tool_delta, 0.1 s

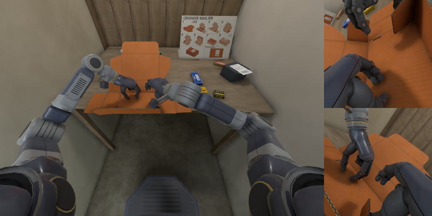R -48 367 394, -31 89 33, -48 -44 76, 66, tips 14 7 125, 23 88 125, 7 88 125, -10 40 66, -21 39 59. L -169 426 443, 0 100 0, -94 0 -34, 25, tips 16 -27 124, 24 -67 125, 6 -67 125, -9 -41 65, -21 -40 59. Base. Head 0 50. Camera 443, 0 76 64, 100 0 0

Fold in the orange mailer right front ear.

R515501500499502496501t501499500i500500500m500500500r499500500l501500500 L500501511500501500502t499501501i500498500m500499500r500500500l500500500
